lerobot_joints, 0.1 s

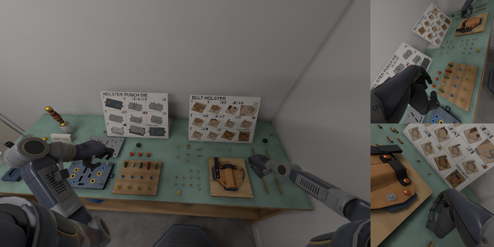R joints 75 62 -124 70 85 -15 -21, 471 -362 8, 0 0 -100, 95 31 0, 3, tips 18 33 107, 18 58 108, 7 44 66, -10 41 59, -21 40 53. L joints 63 19 -16 109 48 -115 -60, 359 355 233, 0 0 -100, -78 63 0, 10, tips 17 -29 107, 18 -65 108, 6 -44 74, -10 -40 66, -22 -39 59. Torso joints 729. Base. Head 3 48. Camera 112 3 769, 67 4 -74, 5 -100 0
{"right_j1.pos": 74.9, "right_j2.pos": 61.7, "right_j3.pos": -123.7, "right_j4.pos": 69.9, "right_j5.pos": 85.5, "right_j6.pos": -15.2, "right_j7.pos": -21.4, "right_grip.pos": 3, "right_thumb_x.pos": 17.7, "right_thumb_y.pos": 33.0, "right_thumb_z.pos": 106.6, "right_index_x.pos": 18.3, "right_index_y.pos": 58.2, "right_index_z.pos": 107.9, "right_middle_x.pos": 6.6, "right_middle_y.pos": 44.1, "right_middle_z.pos": 65.6, "right_ring_x.pos": -9.7, "right_ring_y.pos": 40.6, "right_ring_z.pos": 58.9, "right_little_x.pos": -21.2, "right_little_y.pos": 40.4, "right_little_z.pos": 53.3, "left_j1.pos": 62.9, "left_j2.pos": 19.5, "left_j3.pos": -16.2, "left_j4.pos": 109.4, "left_j5.pos": 48.0, "left_j6.pos": -115.1, "left_j7.pos": -60.0, "left_grip.pos": 11, "left_thumb_x.pos": 17.3, "left_thumb_y.pos": -28.8, "left_thumb_z.pos": 106.5, "left_index_x.pos": 17.8, "left_index_y.pos": -64.8, "left_index_z.pos": 108.0, "left_middle_x.pos": 6.3, "left_middle_y.pos": -43.5, "left_middle_z.pos": 74.2, "left_ring_x.pos": -10.1, "left_ring_y.pos": -40.1, "left_ring_z.pos": 66.0, "left_little_x.pos": -21.6, "left_little_y.pos": -39.2, "left_little_z.pos": 59.2, "t1.pos": 729.1, "forward.pos": 0.0, "left.pos": 0.0, "turn_left.pos": 0.0, "pan.pos": 3.0, "tilt.pos": 48.0}

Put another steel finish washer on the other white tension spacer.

{"right_j1.pos": 75.8, "right_j2.pos": 65.5, "right_j3.pos": -124.0, "right_j4.pos": 74.6, "right_j5.pos": 81.6, "right_j6.pos": -16.4, "right_j7.pos": -14.8, "right_grip.pos": 0, "right_thumb_x.pos": 17.7, "right_thumb_y.pos": 35.5, "right_thumb_z.pos": 105.1, "right_index_x.pos": 19.3, "right_index_y.pos": 55.2, "right_index_z.pos": 106.9, "right_middle_x.pos": 6.6, "right_middle_y.pos": 44.0, "right_middle_z.pos": 65.4, "right_ring_x.pos": -9.8, "right_ring_y.pos": 40.9, "right_ring_z.pos": 58.7, "right_little_x.pos": -20.8, "right_little_y.pos": 39.9, "right_little_z.pos": 53.7, "left_j1.pos": 62.9, "left_j2.pos": 19.4, "left_j3.pos": -16.2, "left_j4.pos": 109.4, "left_j5.pos": 47.9, "left_j6.pos": -115.0, "left_j7.pos": -60.1, "left_grip.pos": 11, "left_thumb_x.pos": 17.3, "left_thumb_y.pos": -28.7, "left_thumb_z.pos": 106.5, "left_index_x.pos": 17.8, "left_index_y.pos": -64.7, "left_index_z.pos": 107.9, "left_middle_x.pos": 6.3, "left_middle_y.pos": -43.7, "left_middle_z.pos": 73.6, "left_ring_x.pos": -10.4, "left_ring_y.pos": -40.5, "left_ring_z.pos": 65.4, "left_little_x.pos": -21.2, "left_little_y.pos": -38.8, "left_little_z.pos": 58.9, "t1.pos": 729.7, "forward.pos": 0.0, "left.pos": 0.0, "turn_left.pos": 0.0, "pan.pos": 3.1, "tilt.pos": 48.0}
